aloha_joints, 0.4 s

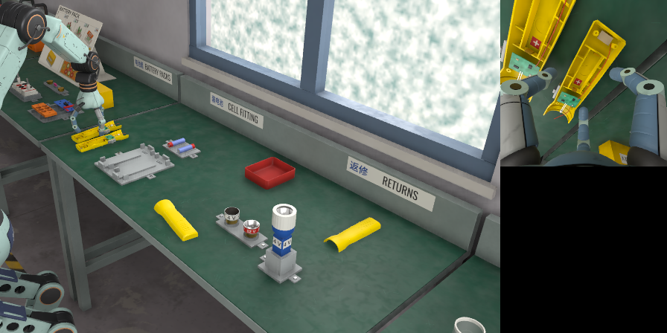R joints -40 30 93 -10 49 -61, 388 344 27, 1 0 -100, -29 96 0, 88, tips 0 -52 147, 45 26 147, -45 26 147. Torso joints 161. Base. Camera 4 -1458 866, 44 75 -49, 87 -49 4
[-0.705, 0.515, 1.624, -0.170, 0.854, -1.059, 0.62, 0.000, -0.052, 0.147, 0.045, 0.026, 0.147, -0.045, 0.026, 0.147, 0.161, 0.000, 0.000, 0.000]

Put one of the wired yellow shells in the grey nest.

[-0.704, 0.525, 1.628, -0.172, 0.839, -1.057, 0.62, 0.000, -0.053, 0.147, 0.045, 0.026, 0.147, -0.045, 0.026, 0.147, 0.161, 0.000, 0.000, 0.000]
